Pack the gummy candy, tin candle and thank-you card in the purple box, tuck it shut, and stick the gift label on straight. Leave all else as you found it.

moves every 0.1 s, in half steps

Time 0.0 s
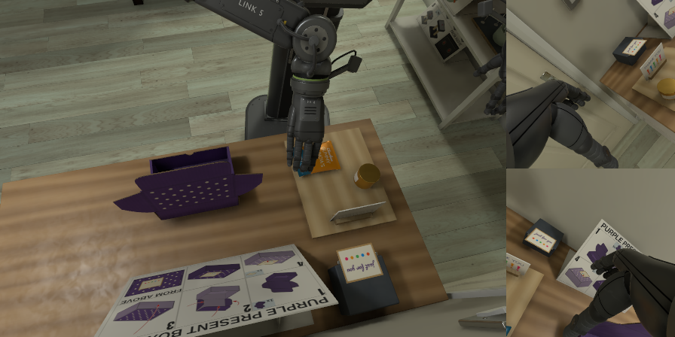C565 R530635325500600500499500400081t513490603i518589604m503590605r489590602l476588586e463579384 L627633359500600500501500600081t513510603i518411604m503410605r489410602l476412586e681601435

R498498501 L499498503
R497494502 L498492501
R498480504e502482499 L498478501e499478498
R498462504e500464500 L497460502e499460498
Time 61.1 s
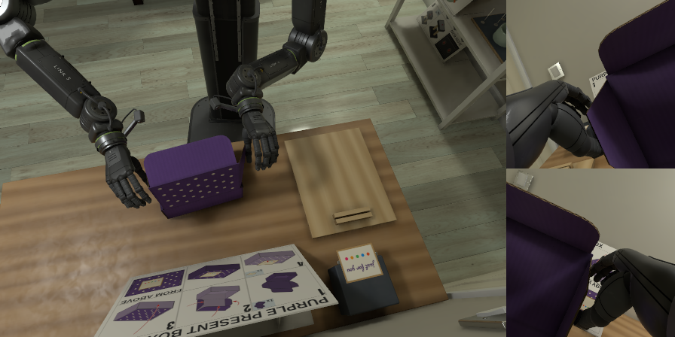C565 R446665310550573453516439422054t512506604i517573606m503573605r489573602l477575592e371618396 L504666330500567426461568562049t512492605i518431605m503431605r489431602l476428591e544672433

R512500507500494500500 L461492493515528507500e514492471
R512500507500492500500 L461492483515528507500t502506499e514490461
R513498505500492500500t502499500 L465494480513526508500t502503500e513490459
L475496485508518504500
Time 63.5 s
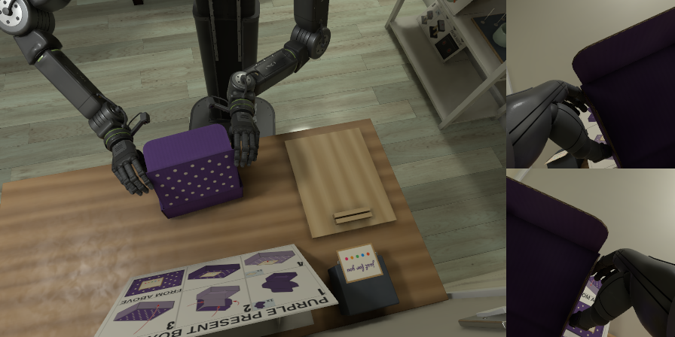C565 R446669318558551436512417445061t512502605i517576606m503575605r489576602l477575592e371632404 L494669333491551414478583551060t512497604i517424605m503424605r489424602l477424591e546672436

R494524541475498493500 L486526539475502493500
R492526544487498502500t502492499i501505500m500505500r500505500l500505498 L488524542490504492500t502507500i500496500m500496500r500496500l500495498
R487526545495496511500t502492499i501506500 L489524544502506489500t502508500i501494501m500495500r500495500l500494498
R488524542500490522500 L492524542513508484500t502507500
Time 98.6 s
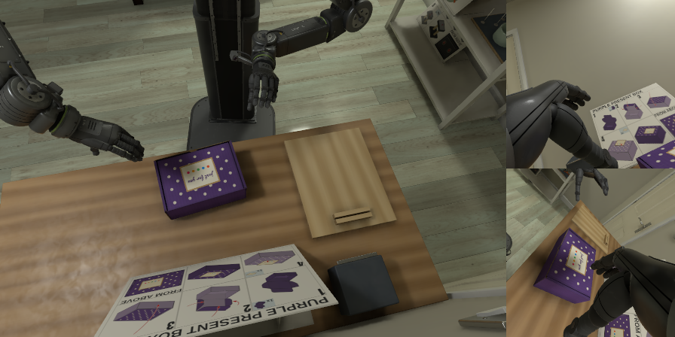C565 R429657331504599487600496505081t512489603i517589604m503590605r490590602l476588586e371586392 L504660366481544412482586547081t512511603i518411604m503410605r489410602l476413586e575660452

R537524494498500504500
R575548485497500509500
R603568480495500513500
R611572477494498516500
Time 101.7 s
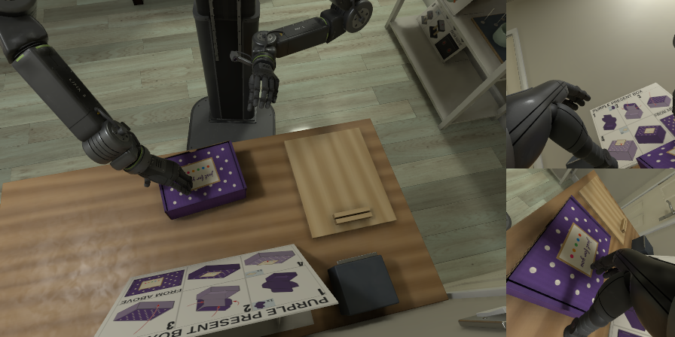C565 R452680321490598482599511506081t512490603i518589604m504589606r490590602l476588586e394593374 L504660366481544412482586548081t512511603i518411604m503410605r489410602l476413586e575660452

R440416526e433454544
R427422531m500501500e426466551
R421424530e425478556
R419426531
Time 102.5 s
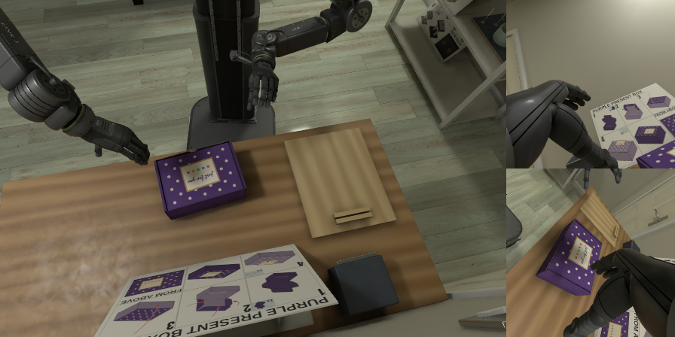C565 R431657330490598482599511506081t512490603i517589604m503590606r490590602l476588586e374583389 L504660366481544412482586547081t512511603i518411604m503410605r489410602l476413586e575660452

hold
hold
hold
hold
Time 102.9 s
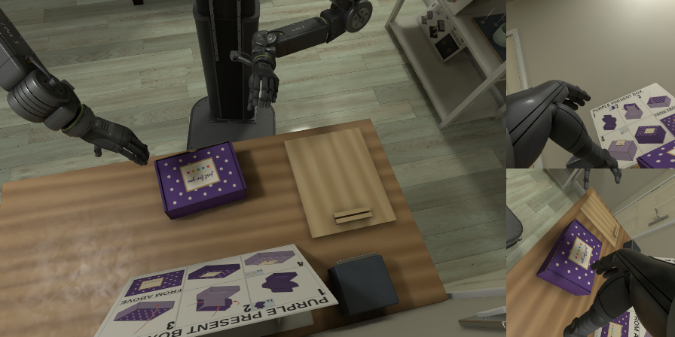C565 R431657329490598482599511506081t512490603i517589604m503590606r490590602l476588586e374583389 L504660366481544412482586547081t512511603i518411604m503410605r489410602l476413586e575660452

hold
hold
hold
hold
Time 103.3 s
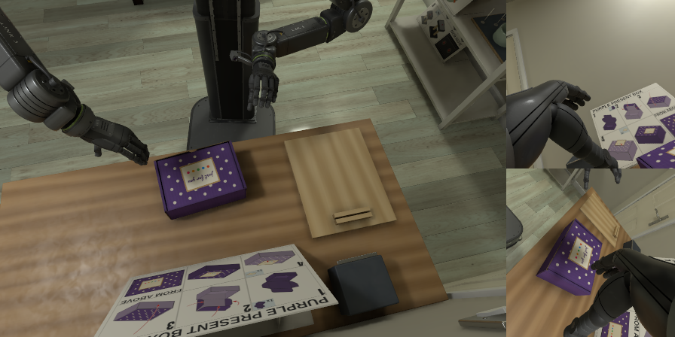C565 R431657329490598482599511506081t512490603i517589604m503590606r490590602l476588586e374583389 L504660366481544412482586547081t512511603i518411604m503410605r489410602l476413586e575660452

hold
hold
hold
hold
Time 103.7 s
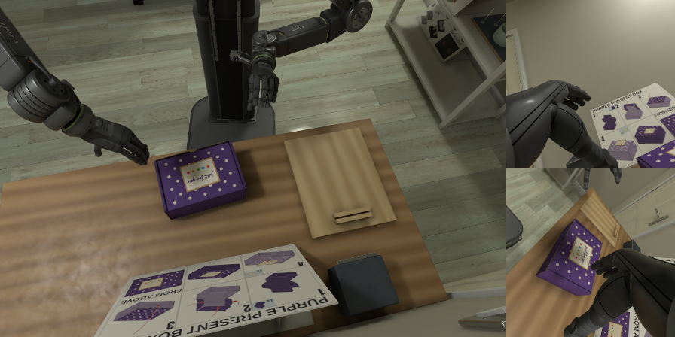C565 R431657329490598482599511506081t512490603i517589604m503590606r490590602l476588586e374583389 L504660366481544412482586547081t512511603i518411604m503410605r489410602l476413586e575660452

done
